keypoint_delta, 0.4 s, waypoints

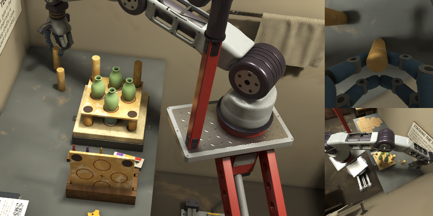R -284 1185 1474, 0 100 0, -78 0 62, 22, tips 19 -20 146, 18 18 146, -18 6 141, -18 -5 141. Base. Camera 2054, 7 70 71, 100 -9 0

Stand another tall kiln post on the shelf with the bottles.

R521415457489499508512499490t500510497i500485495m500500500r500500500 B500500500
